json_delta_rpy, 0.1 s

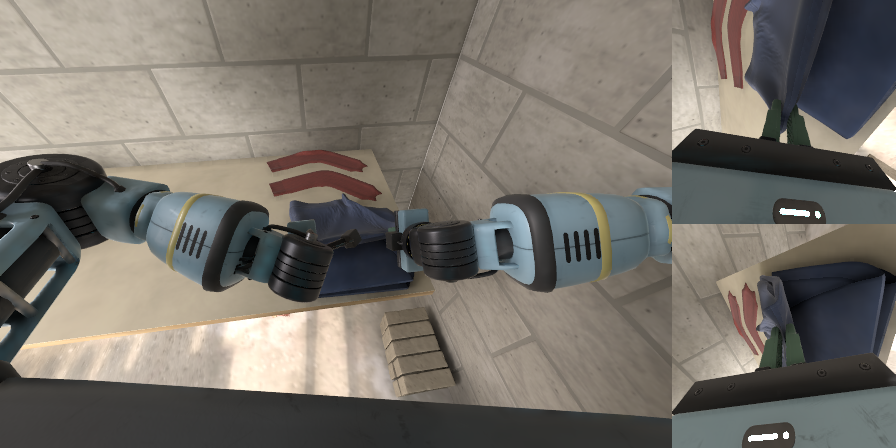R 518 -114 116, 69 12 -71, -70 -12 -70, 7. L 480 84 115, 69 13 -71, -70 -14 -70, 10. Base. Head 3 49. Camera 188 4 520, 66 3 -75, 5 -100 0

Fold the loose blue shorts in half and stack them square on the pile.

{"right": {"position": {"x": -6.0, "y": -1.2, "z": -6.9}, "rotation": {"roll": 0.1, "pitch": -0.2, "yaw": 0.1}, "grip": 0.05}, "left": {"position": {"x": -6.2, "y": -0.8, "z": -6.4}, "rotation": {"roll": -0.2, "pitch": -0.2, "yaw": 0.0}, "grip": 0.05}}
